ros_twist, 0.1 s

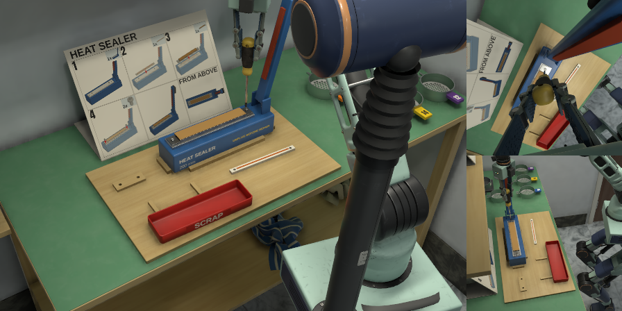R 627 51 1029, -1 0 -100, -52 -85 0, 31. Camera -561 508 1806, 70 -25 -66, -32 -95 2

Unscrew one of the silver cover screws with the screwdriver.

twist: {linear: {x: -0.009, y: -0.011, z: 0.001}, angular: {x: -0.01, y: -0.10, z: -2.30}}
gripper: {position: 0.000}
